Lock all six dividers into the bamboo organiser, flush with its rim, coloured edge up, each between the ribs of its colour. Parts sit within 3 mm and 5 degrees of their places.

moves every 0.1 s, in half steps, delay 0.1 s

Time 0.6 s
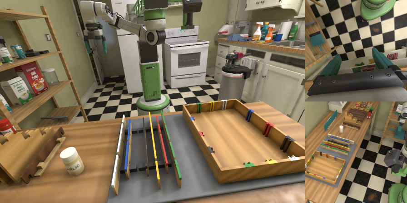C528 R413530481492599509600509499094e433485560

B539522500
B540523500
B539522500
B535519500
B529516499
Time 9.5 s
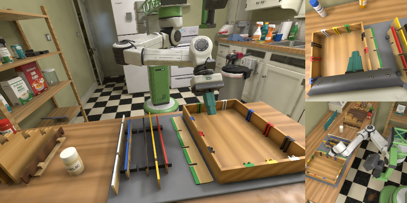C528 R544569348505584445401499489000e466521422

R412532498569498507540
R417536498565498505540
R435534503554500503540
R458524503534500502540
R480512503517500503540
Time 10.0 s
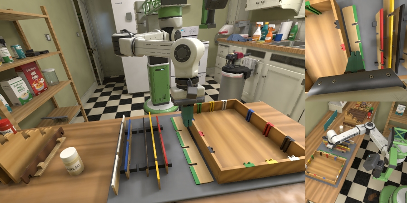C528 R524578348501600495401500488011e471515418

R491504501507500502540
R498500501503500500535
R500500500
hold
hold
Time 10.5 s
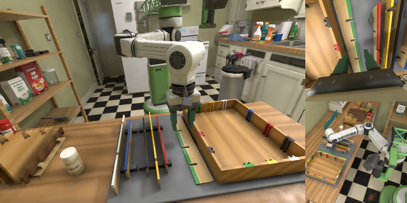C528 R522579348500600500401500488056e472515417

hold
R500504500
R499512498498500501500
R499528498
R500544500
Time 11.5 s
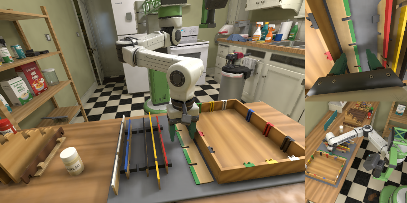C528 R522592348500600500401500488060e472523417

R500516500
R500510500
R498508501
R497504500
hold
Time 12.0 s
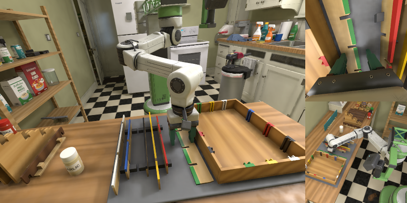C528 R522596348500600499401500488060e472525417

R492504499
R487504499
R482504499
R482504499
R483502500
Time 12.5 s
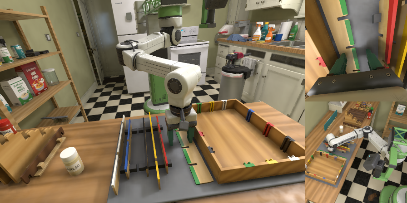C528 R520596347500600500401500488060e471525418

R487502499
R493502500
R496504501
hold
hold
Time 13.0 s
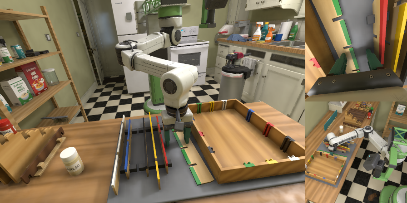C528 R517596347500600500401500488060e471525419

R498496501
R500490503501500502497
R503486510500498500500
R507490520
R510494537498496501500e481488514
R515498551500494500500
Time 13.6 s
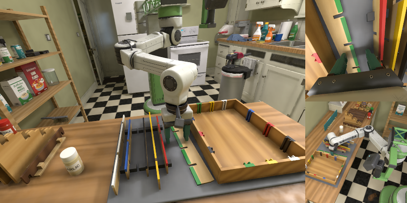C528 R518594350500600500401500487057e468523421

R517500557500492500500
R516502553500494500500
R511504539500496500500
R506506522
R501510509
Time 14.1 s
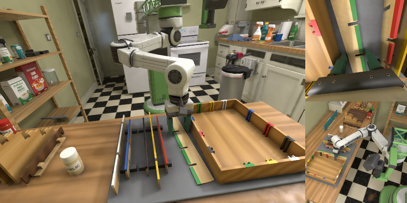C528 R521594362500600499402500482057e463524425

R501512502
R500510500
R500506500
hold
hold
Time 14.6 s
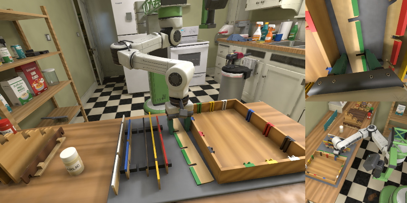C528 R522597363500600499402500482057e463525425

R500500500500498500460
R500500500500498500460
R500500500500500500460
hold
R501498502500500500460
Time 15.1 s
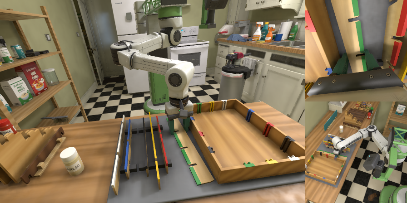C528 R522597363500600499402500481049e463525425

R501498502500500500490
R500498500500500500490
R500500500500500500490
R500500500
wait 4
R500490500
R500476500
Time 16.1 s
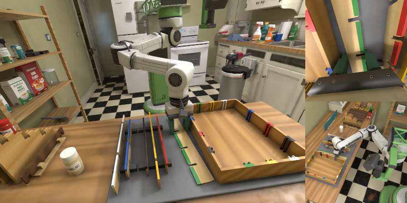C528 R522597363500600499402500481049e463525425

R500450500e496464501
R500428500
R500416500
R501418502
R508438504500498500500
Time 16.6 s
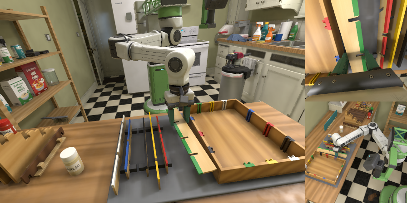C528 R522581363500600499402500482049e462514426

R519462506501494502500
R548484512500488500500e520488480
R576494519500480500500e530492470
R600500526500474500500e543496461
R617504531500470500500e557500453
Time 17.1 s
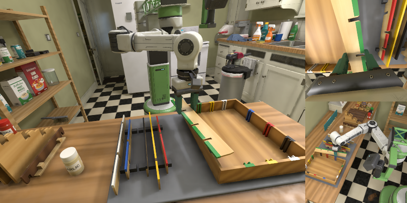C528 R534573366500600499404499471049e469511420

R624510534499466498500e564510451
R621512531499468498500e572508450
R606520530499472498500
R585526525500478500500
R553516516500486500500
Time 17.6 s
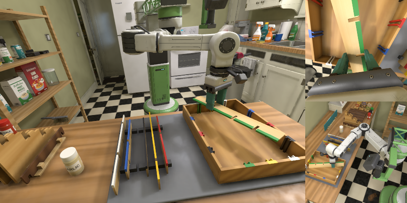C528 R564578375500600499416499445049e486514408

R529510506499492498500
R508510501
R501512502
R500512500
R500508500
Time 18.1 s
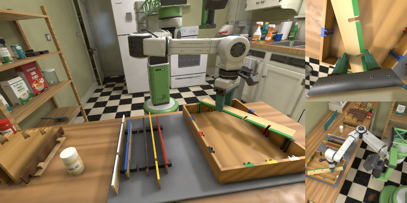C528 R569581377501600499419500441049e489517407

R500504500
R500502500501500502513
R500500500
hold
hold
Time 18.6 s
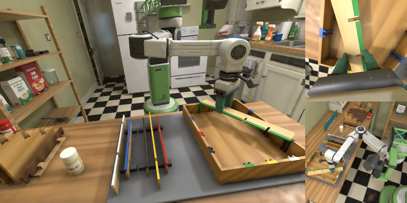C528 R570582376500600499419499441049e489517407

hold
hold
hold
hold
R500490500
R500478500499500498500
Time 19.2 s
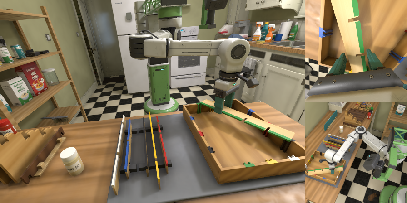C528 R569582376500600499419499441062e489517407

R500462497502500496500
R500452493507500490481
R502462479517500475500e481502509
R505480466528500460500e483532510
R506496454538500447500e487564509
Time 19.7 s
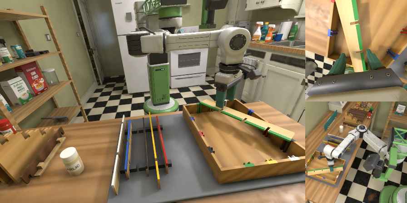C528 R570573373513599508420515442053e485517409

R507504448544500441500e505580504
R505510452540500443500e520580497
R505508459533500454500e531558495
R501510474522500469500e526540496
R501506487511500485500e516518495
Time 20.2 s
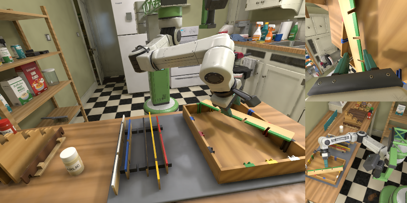C528 R571575361554574539440567456043e490534408

R499502496504500495500
hold
hold
hold
hold
R501506509
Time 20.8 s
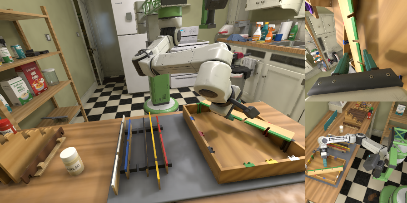C528 R571575360557571542443571458043e491535408

R504514519
R511520522
R516524518
R521526515
R519522513
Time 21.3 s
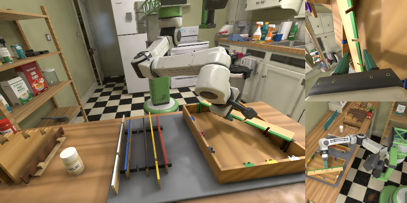C528 R574580365557571542443570458043e490539410

R515518511
R511514509
R508506507e500500500
R505498504e499492498
R502492503
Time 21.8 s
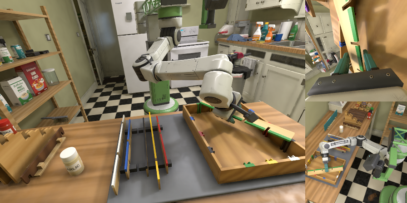C528 R577584367557571542443570458043e490540410

R502486503
R504480502
R504478502
R504480502
R501482502500500500460
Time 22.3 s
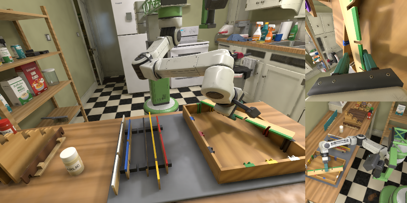C528 R578579368557571542442570458043e490539410

R502486503500500500460
R502490503500500500460
R503496500500500500460
R501498502
hold
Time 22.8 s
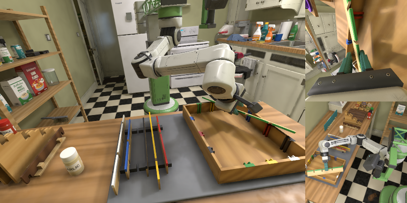C528 R579577368557571542442570458017e490538409

hold
hold
hold
R499498498
R499484498
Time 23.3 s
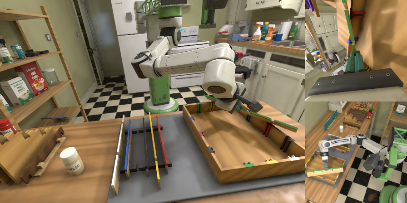C528 R579576368558570542443571459004e490538409

R499460498e495472496
R498444501498500501500e492464496
R490454497499504508500e492462496
R479474491497508520500e494458495
R460492479493518537500e489444498
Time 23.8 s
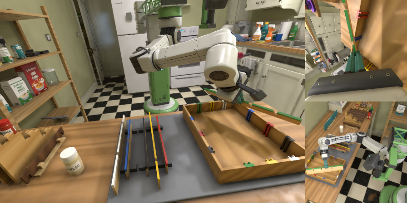C528 R577567367554574540438567459004e488529408

R442502471487530554500e486430501
R427510464480538564500e486418501
R422516460475542568500e494420502
R429518463474540559500e500434503
R443518470474532546500
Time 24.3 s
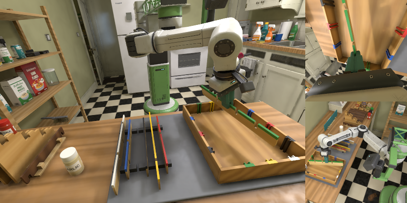C528 R561569359517598514405520477004e486510408

R461516481482520530500
R481506491492510516500
R493502498496504505500
R499500498498502501500
hold
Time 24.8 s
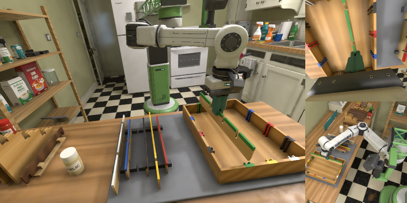C528 R554571355499600501401500489004e487507408

hold
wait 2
R500504500
R500510500498500501500
R500512500
R501514502
